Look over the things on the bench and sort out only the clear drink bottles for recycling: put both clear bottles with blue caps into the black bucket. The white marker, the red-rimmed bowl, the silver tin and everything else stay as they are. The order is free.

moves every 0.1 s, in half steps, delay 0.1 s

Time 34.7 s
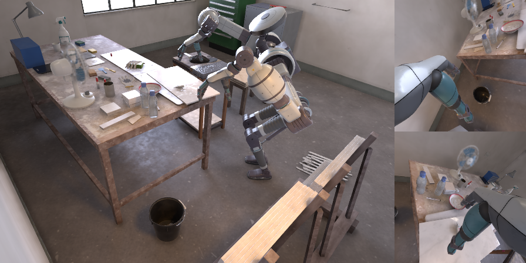C536 R496665682501600500400501504119t521486652i530630654m506630655e532623796 L529663545501600500600499495119t521514652i530370654m506370654e636684532

hold
L488502510t500497501i500503501m500504500
L469506525500498500500t500493501i500507501m500507500
L448510544500496500500t500490501i500510501m500510500
L431512559500494500500t500489500i500511500m500511500
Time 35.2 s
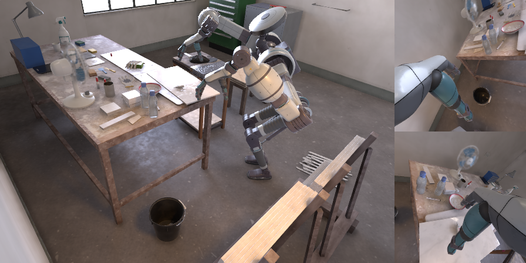C536 R497665682500600500400501504119t521486652i530630654m506630655e532623796 L525664548501600500600499496113t522509653i530376655m506375654e635682532

L419514569t500490500i500510500m500511500
L417514571500496502500t500490500i500510500m500511500
L417514571500494502500t500489500i500510500m500511500
L417514569502494502500t500489500i500511500m500511500
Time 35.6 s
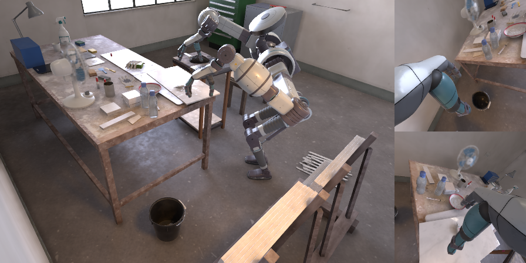C536 R496665682501600500400501504119t521486652i530630654m506630655e532623796 L511666560501600500600499499090t522497653i530388655m506387654e627672531

L417514571502494502500t500489500i500510500m500511500
L417516571502494502500t500493500i500503500m500502500
L417514571500494502500t501476498i500514499m500508499
L417514571500494502500t500501500i500502500m500502500
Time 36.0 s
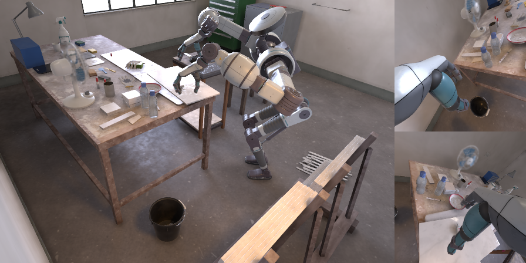C536 R496665682500600500400501504119t521486652i530630654m506630655e532623796 L492669576501600500600499504065t522484653i530399655m506398654e616657532

L417514571t500499500i500502500m500502500e429440522
L417514571501494504500t499509500i500495500e426442528
L417516571502494502500t500503500e421446533
L417512569502494502500e420442539
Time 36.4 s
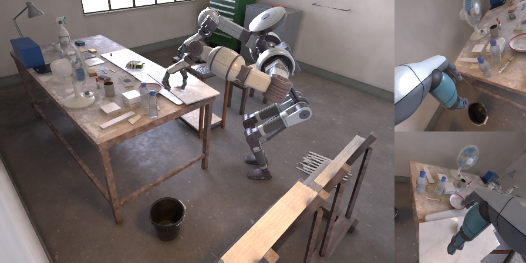C536 R496665682500600500400501504119t521486652i530630654m506630655e532623796 L475673590501600500600499508059t522481653i530402655m506401654e601643537

L417514571500494502500
L417514571499494504500t500501500
L417514571499494504500
L417514571
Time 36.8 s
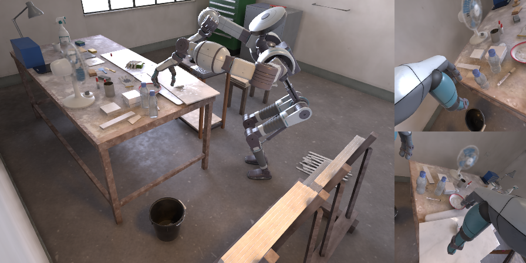C536 R496665682501600500400501504119t521486652i530630654m506630655e532623796 L458675604501600500599499512061t521482653i530401655m506401654e584632546

L426512562502496502500
L443510551502496502500
L464506530e463496526
L483500513
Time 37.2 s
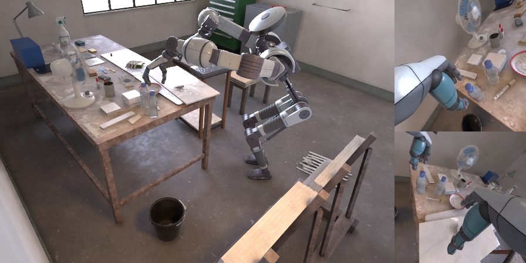C536 R496665682501600500400501504119t521486652i530630654m506630655e532623796 L445678616501600500599499514061t521483653i530401655m506401654e570624557

hold
hold
hold
hold
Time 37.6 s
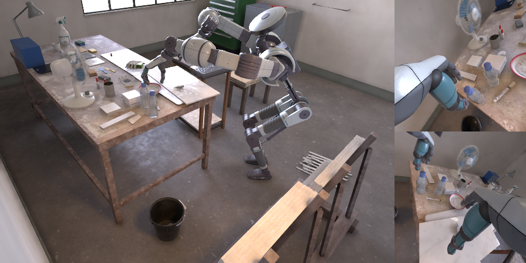C536 R496665682501600500400501504119t521486652i530630654m506630655e532623796 L443678617500600500599500514061t521483653i530401655m506401654e567625558

R500500500 L500500500
L500500498
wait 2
L500502500t500499500
L494514501t500496500i500504500m500504500
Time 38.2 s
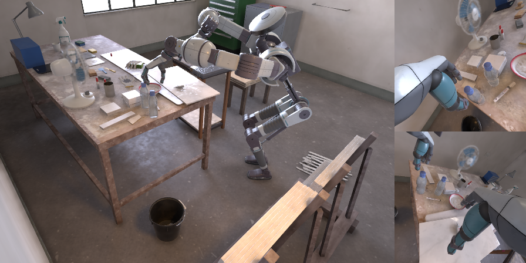C536 R496665682501600500400501504119t521486652i530630654m506630655e532623796 L444678617500600500599500515061t521483653i530401655m506401654e567625558

L486532502t500495500i500505500m500505500
L477552502i500505500
L477562502t500496500i500505500m500505500
L486560502t500497500i500505500m500505500
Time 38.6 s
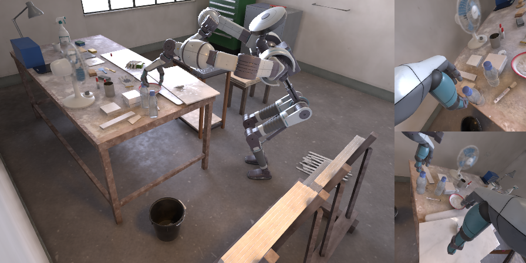C536 R497665682500600500400500504119t521486652i530630654m506630655e532623796 L441683617500600500599500514053t522479653i530405655m506405654e565626559

L494546501t500497500i500505500m500505500
L498534500t500497500i500505500m500505500
L500522500t500496500i500505500m500505500
L500514498i500505500m500505500
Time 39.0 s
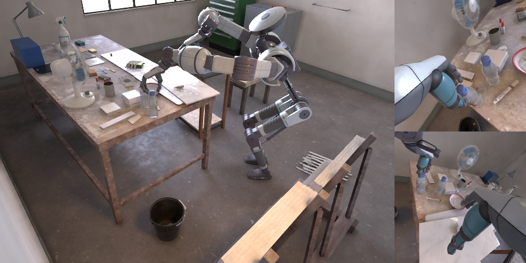C536 R496665682501600500400501504119t521486652i530630654m506630655e532623796 L439694617500600500599500514044t522475653i530411655m506411654e563629560

Lt500496500i500505500m500505500
Lt500496500i500505500m500505500
Lt500496500i500505500m500505500
Lt499496500i500505500m500505500
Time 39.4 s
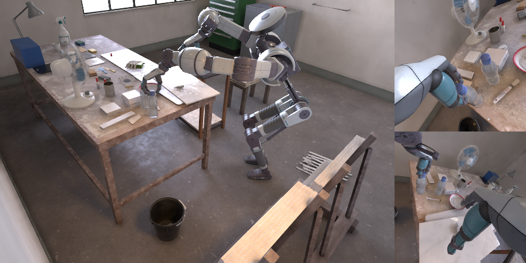C536 R496665682501600500400501504119t521486652i530630654m506630655e532623796 L439695617500600500599500514033t522471653i530418655m506417654e563629560

Lt499496500i500505500m500505500
Lt500496500i500505500m500505500
Lt500501500i500500499m500505500
Lt500498500i500502500m499500500
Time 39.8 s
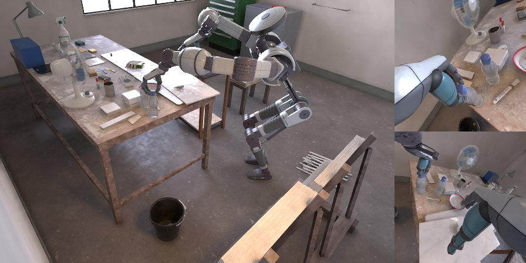C536 R496665682501600500400501504119t521486652i530630654m506630655e532623796 L439695617500600500599500514025t521468653i530422655m506423655e563629560

L500490500t500493499i500504499m500500499
L500472500t501487498i500507499m500501499
L503446496t501490498e504490501
L506428489t501490498i500508498m500504499
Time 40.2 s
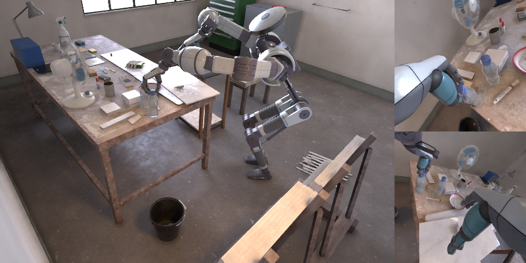C536 R496665682501600500400501504119t521486652i530630654m506630655e532623796 L439693617500600500599500515024t521467654i530423655m506423654e563628560

L514426466500494500500
L523436437500486500500
L531462412500480500500t501490498
L536488399500476500500
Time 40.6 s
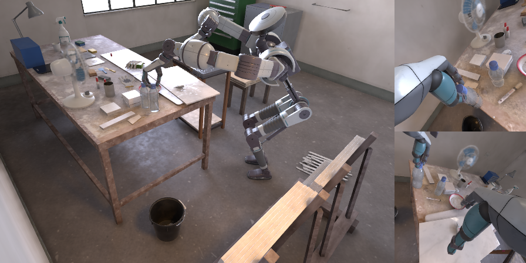C536 R496665682501600500400501504119t521486652i530630654m506630655e532623796 L442679610500600500598500519023t521467653i530423655m506424655e568626557

L536518399500474498500t501488497i499509497e550530460
L535542404498474498500m500504498
L531564414498476498500t501487497i499510497
L527576424498476500500
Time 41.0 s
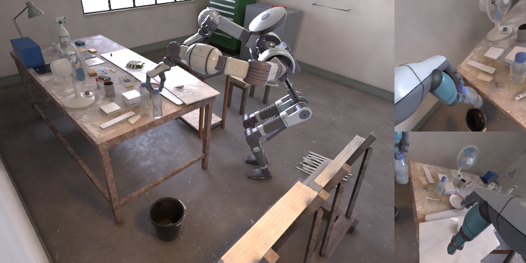C536 R497665682501600500400501504119t521486652i530630654m506630655e532623796 L449681590500600501593500536023t521466653i530423655m505424654e578631549

L524584431500474500500
L523590437500474500500
L520592441500474500500
L520594445498474500500e513536486
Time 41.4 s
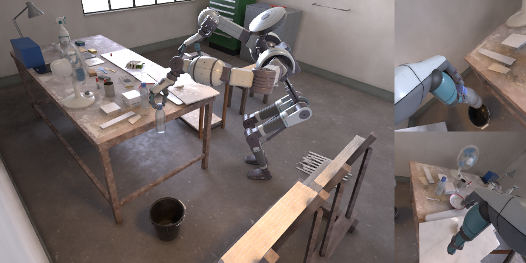C536 R497665682501600500400501504119t521486652i530630654m506630655e532623796 L454695577500600501587500550022t521467653i529423655m505424654e584638544

L519596446498474500500e504536490
L519598446500474500500
L519598446500476500500
L519596446500476500500
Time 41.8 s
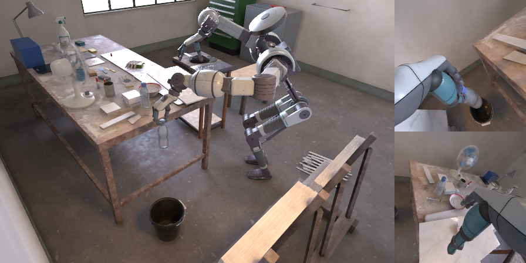C536 R496665682501600500400501504119t521486652i530630654m506630655e532623796 L459717564500600500574500567022t521467653i529423655m505424654e586645542

L519594446500478500500
L520594443500482500500
L520594443498490500500
L522592441498496500500
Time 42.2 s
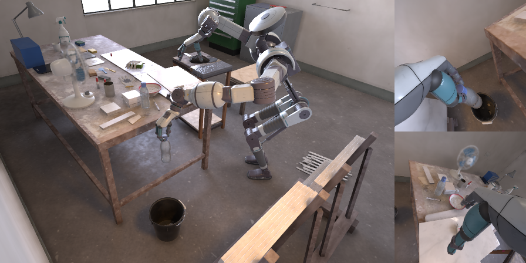C536 R496665682501600500400501504119t521486652i530630654m506630655e532623796 L463737553500600501564499577022t521467653i529423655m505424654e587650541

L523590439e514532490
L523590437e514532490
L523590437e509528495
L523588437e507524497
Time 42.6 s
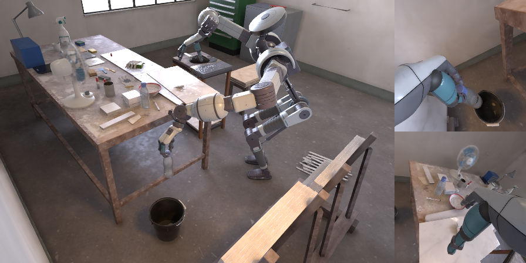C536 R496665682501600500400501504119t521486652i530630654m506630655e532623796 L467756541501600500562499578022t521467653i529423655m505424654e588656540

L520578443e502522498
L516562452
L511540469
hold
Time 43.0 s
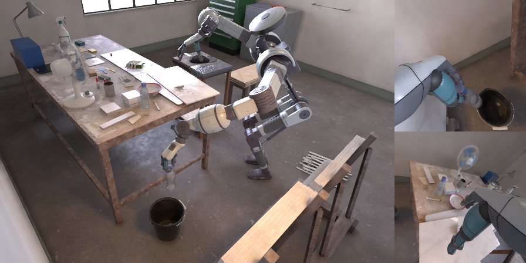C536 R496665682501600500400501504119t521486652i530630654m506630655e532623796 L472772529501600500562499578022t521467653i529423655m505424654e588660539

L500502498
L500498500t500487497i500510497m501503499
hold
hold
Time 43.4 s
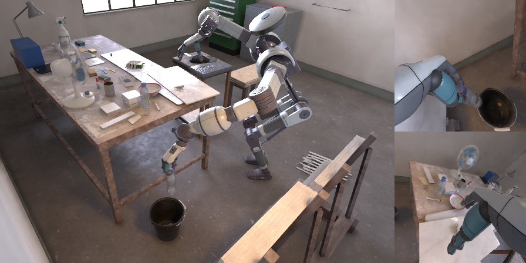C536 R496665682501600500400501504119t521486652i530630654m506630655e532623796 L473774527500600500562500578022t521467653i529423655m505424654e588661539

hold
R500504500 L500502502
R500512500e492524499 L500512502e494502501
R498526500e486546498 L500526500e491510503
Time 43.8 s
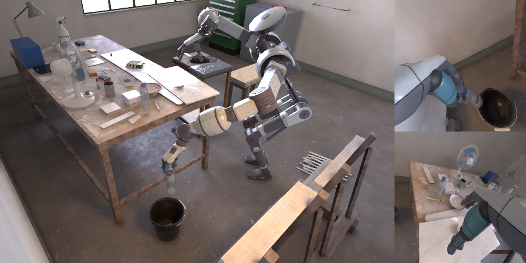C536 R496665682501600500400501504119t521486652i530630654m506630655e532623796 L473774527500600500562500578023t520466653i530423655m506424654e588661539

R496544501500500498500e482564497 L500542498e492526501
R496552499e480570499 L500552498e494538499
R498560500e478576498 L500560498e490544500
R500560500e478572498 L500560500e488542500
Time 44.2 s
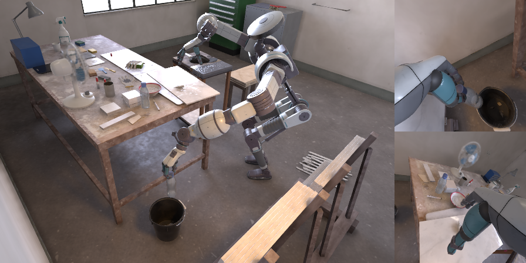C536 R496674682501600500400501504119t521486652i530630654m506630655e529635796 L473782527500600500562500578023t520466653i530423655m506424654e586665540

R500550500e482560497 L500550500e490536500
R500540500e486550498 L500540500e496538497
R500542500e484552497 L500542500e499544496
R500542500e484554497 L502542500500500498500e501546494
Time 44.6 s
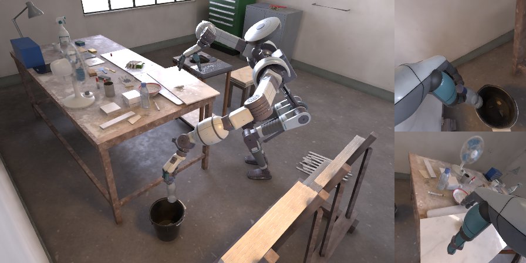C536 R496684682501600500400501504119t521486652i530630654m506630655e525648795 L473793527500600500562500578022t520466653i530423655m506424654e584673540

R498546498e482556497 L500546500e499546496
R500546500e482556497 L498542500e503548494
R500542500e482554497 L500542500e505550493
R502542500e483554495 L498540500e505552493
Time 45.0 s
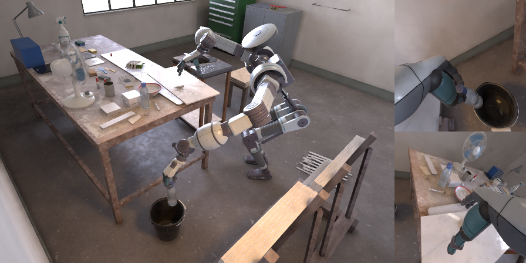C536 R496694682501600500400501504119t521486652i530630654m506630655e522660795 L473803527501600500562499578022t520466653i530423655m506424654e584683539

R502544498e481558495 L500544500e505554493
R502544498e481558495 L500544498500500502500e507554493
R502536498e483550495 L500536500e507546493
R504522501e487540496 L500522500e512544492
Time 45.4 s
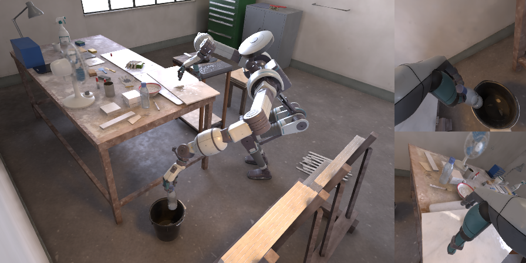C536 R496703682501600500400501504119t521486652i530630654m506630655e518671794 L473811527501600500562500578023t520466653i530423655m506424654e586694537

Re490526496 L500508500e511528494
Le505512495
Lt502487497
L500500500
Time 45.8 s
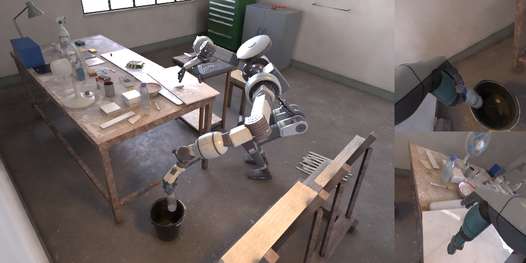C536 R496705682501600500400501504119t521486652i530630654m506630655e516677793 L472814527500600500562500578023t520466653i530423655m506424654e588700536

hold
L500502500
R500502500
R500500500500500502500
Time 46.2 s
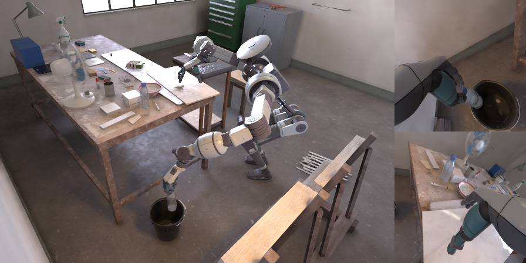C536 R496705682501600500400501504119t521486652i530630654m506630655e516677793 L472814527500600500562500578023t521466653i530423655m506424654e588700536

hold
R500502500 L497512504
L489532514
L481556525
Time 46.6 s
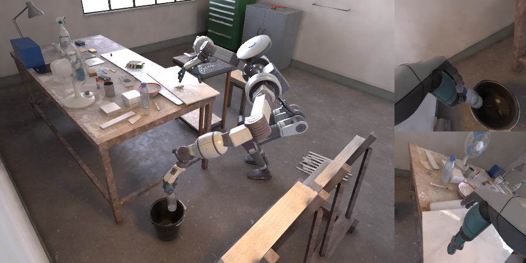C536 R496705682500600500400500504119t521486652i530630654m506630655e516677793 L472815527500600500562500578023t521466653i530423655m506424654e587699537

L472578536
L469592541
L468598545
L471600542
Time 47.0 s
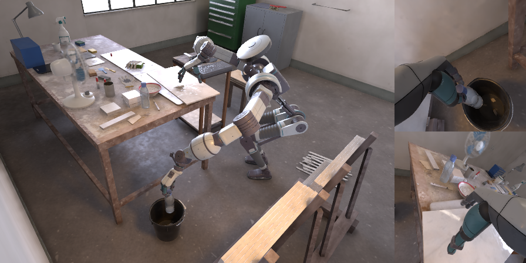C536 R496705682500600500400500504119t521486652i530630654m506630655e516677793 L467829534500600500562500578023t521466653i530423655m506424654e571699543

L473600540
R500500500 L478602533
L481606525
L487608516
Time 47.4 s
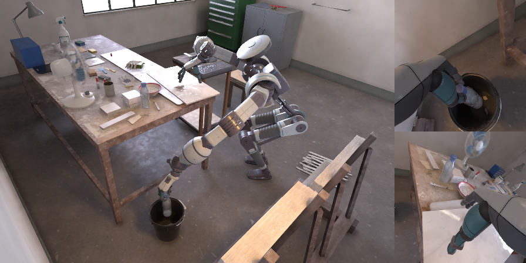C536 R496705682500600500400500504119t521486652i530630654m506630655e516677793 L462850542501600500562499578023t521466653i530423655m506424654e553708553

L492608509
L497604504500500502500
L500592500
L500576498
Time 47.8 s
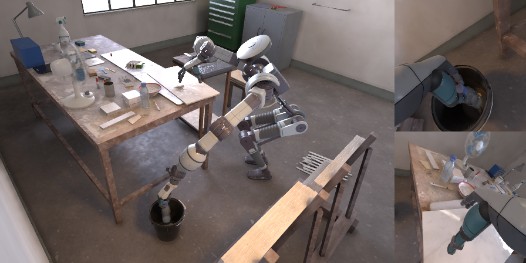C536 R496705682500600500400500504119t521486652i530630654m506630655e516677793 L460872544501600500562499578023t521466653i530423655m506424654e543723562

L500558498
L500542500
L500530500
L500518498
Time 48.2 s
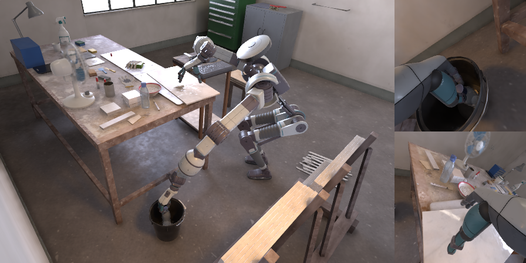C536 R496705682500600500400500504119t521486652i530630654m506630655e516677793 L460885544500600500562500578022t521466653i530423655m506424654e539735568

L504518499
hold
hold
hold
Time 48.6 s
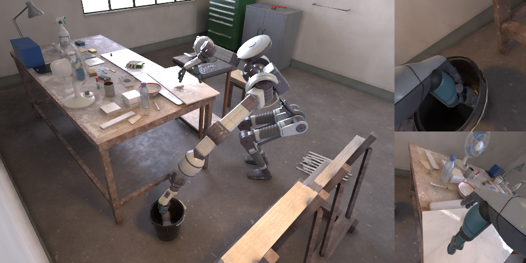C536 R497705682500600499400500504119t521486652i530630654m506630655e516677793 L460885544500600500562500578022t521466653i530424655m506424654e539736568

L506514501t501493499i500505499m500502500
Lt500499500i500501500m500501500
L506512503t500501500i500499500m500499500
L506510503
L504502503t500501500i500499500m500498500
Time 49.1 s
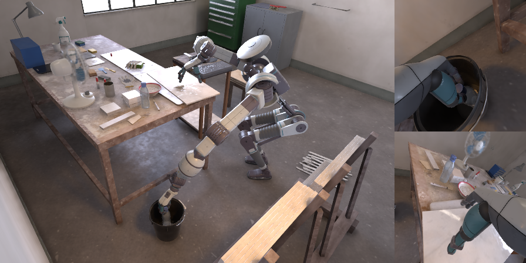C536 R497705682500600500400500504119t521486652i530630654m506630655e516677793 L460886544500600500562500578024t521468653i530423655m506424654e539736568

L502494502i500499500
L500486502t500504500i500495500m500495500
L500474500t500507499i500489499m500490500
L500452498t500509499i500487499m500487500
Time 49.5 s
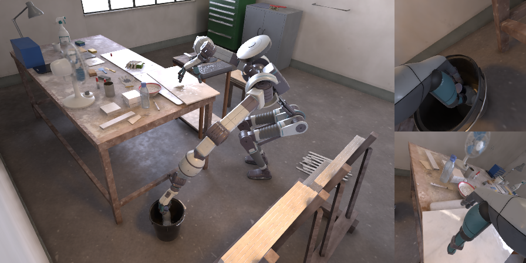C536 R496705682500600500400500504119t521486652i530630654m506630655e516677793 L461886545500600500562500578027t521469654i530421655m506422654e540735568

L500430498t500510500i500487500m500487500
L500406498t501511500i500489500m500488500e521422463
L502392498t501507500
L500384500t500503500
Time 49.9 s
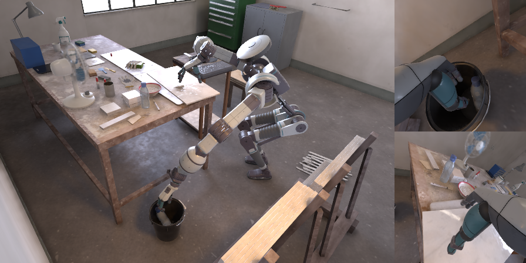C536 R496705682500600500400500504119t521486652i530630654m506630655e516677793 L461873545499600500562501578055t521481653i530405655m506406654e543724562

L500382500t500499500
L501382504
L501382506
L501382508
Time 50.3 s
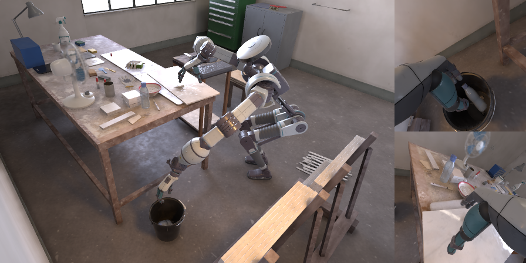C536 R496705682500600500400500504119t521486652i530630654m506630655e516677793 L461852545499600500562501578062t521484653i530402654m506402654e552708553

L502382511
L502384514
L499384516
L499384518
